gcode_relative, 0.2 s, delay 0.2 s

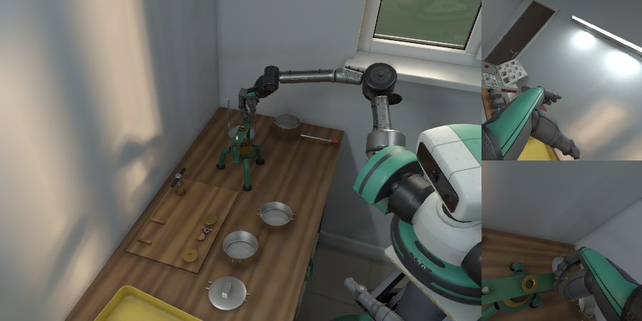R 175 -764 226, -2 0 -100, 10 -99 0, 9, tips 15 34 124, 24 56 125, 6 60 126, -10 43 56, -22 42 51. L 568 103 539, 29 -96 -4, -95 -28 -15, 96, tips 15 12 123, 21 -106 124, 4 -106 125, -13 -107 122, -28 -104 102. Base. Camera 833 303 1068, -39 -66 -64, -86 51 0

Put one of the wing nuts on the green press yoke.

T1 G91 G1 X0.0 Y0.0 Z0.0 A0.0 B0.0 C0.0 S7.8
T1 M100 (thumb) -1.9 -8.0 2.4
T1 M100 (index) 0.9 2.7 0.4
T1 M100 (middle) 0.2 6.0 2.2
T1 M100 (ring) 0.1 -0.7 0.9
T1 M100 (little) -0.3 0.0 1.0
